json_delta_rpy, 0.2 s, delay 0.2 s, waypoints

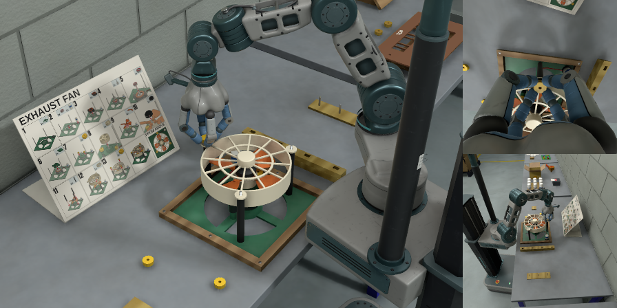R 464 210 969, 0 0 -100, -44 -90 0, 19, tips 0 -18 157, 19 0 156, 0 19 156, -19 0 156. Base. Camera -609 1089 2024, 58 -52 -63, -67 -74 0

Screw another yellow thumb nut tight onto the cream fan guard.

{"arm": {"position": {"x": -0.2, "y": -0.1, "z": 0.1}, "rotation": {"roll": 0.0, "pitch": 0.0, "yaw": 30.8}, "grip": 0.20, "thumb": {"thumb_x": 0.0, "thumb_y": -8.3, "thumb_z": 0.3}, "index": {"index_x": 7.9, "index_y": 0.0, "index_z": 0.4}, "middle": {"middle_x": 0.0, "middle_y": 7.8, "middle_z": 0.4}, "ring": {"ring_x": -7.9, "ring_y": 0.0, "ring_z": 0.4}}}
